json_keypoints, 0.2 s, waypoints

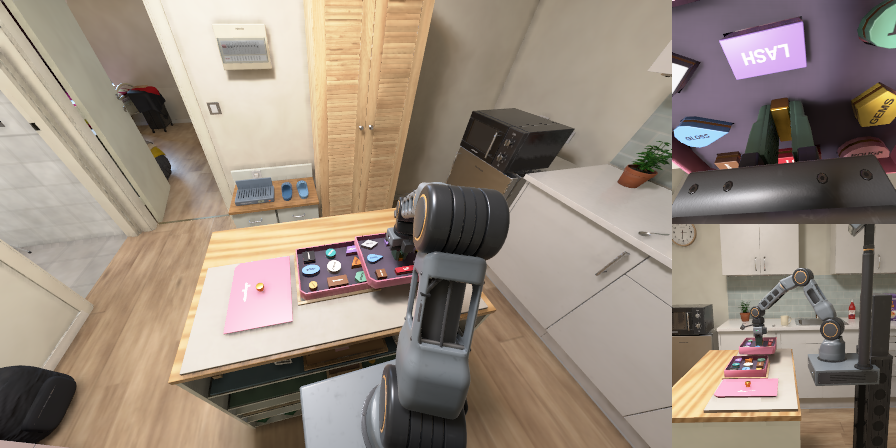R 461 -183 999, -1 0 -100, -6 -100 1, 16. Base. Camera 22 146 1581, 73 -18 -66, -24 -97 0
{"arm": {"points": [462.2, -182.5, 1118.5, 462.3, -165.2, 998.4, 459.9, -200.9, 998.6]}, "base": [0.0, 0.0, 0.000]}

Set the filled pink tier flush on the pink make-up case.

{"arm": {"points": [473.3, -134.0, 1120.4, 472.8, -124.4, 1000.3, 471.6, -144.6, 1000.5]}}
